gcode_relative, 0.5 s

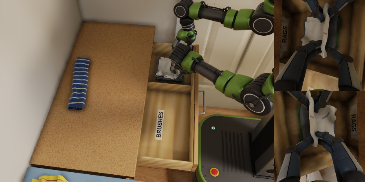R 421 -266 719, 34 43 -84, 93 -1 37, 0, tips 0 -17 144, 12 -2 145, -12 -2 146. L 420 -178 719, 32 -45 -83, -93 1 -37, 0, tips 0 17 144, 12 1 146, -12 3 146. Base. Camera 464 633 1697, 10 -56 -82, -99 -14 -3

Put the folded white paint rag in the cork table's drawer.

T1 G91 G1 X0.0 Y0.0 Z0.0 A0.0 B0.0 C0.0 S5.6
T1 M100 (thumb) 0.0 -16.1 6.0
T1 M100 (index) 0.0 27.9 7.1
T1 M100 (middle) 0.0 28.0 6.9
T2 G91 G1 X-0.6 Y-0.1 Z-0.1 A0.0 B0.0 C0.0 S5.6
T2 M100 (thumb) 0.0 19.9 8.0
T2 M100 (index) 0.0 -29.9 8.1
T2 M100 (middle) 0.0 -30.8 7.2
